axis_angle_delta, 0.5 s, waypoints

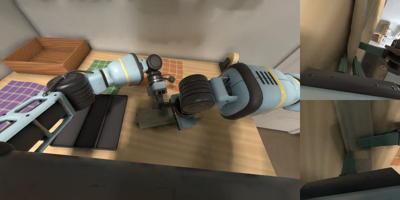R 400 -79 27, 14 3 -99, 95 29 14, 0. L 436 -27 22, -79 -28 -55, -52 -18 83, 15. Base. Head 5 55. Camera 208 6 430, 57 5 -82, 9 -100 0

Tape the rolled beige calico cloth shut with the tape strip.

right position: 0.1 0.0 -0.3; gripper: 0.0
left position: 0.0 0.0 0.0; gripper: 1.1
base: 0.0 0.0 0.0
